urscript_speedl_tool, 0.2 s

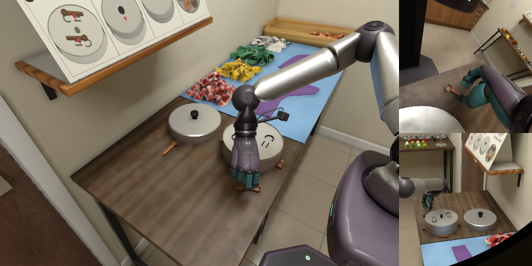R 128 571 420, 1 100 0, -3 0 -100, 22, tips 15 28 125, 24 65 126, 6 66 125, -10 40 66, -21 39 60. Base. Camera 1465, -2 67 74, 100 3 0

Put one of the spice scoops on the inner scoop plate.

speedl(in_tool([0.001, 0.000, 0.003, 0.00, 0.00, 0.00]), a=5)
rq_move(197)
set_thumb([0.000, 0.000, 0.000])
set_index([0.000, 0.000, 0.000])
set_middle([0.000, 0.000, 0.000])
set_ring([0.000, 0.000, 0.000])
set_little([0.000, 0.000, 0.000])
set_base([0.000, 0.000, 0.00])
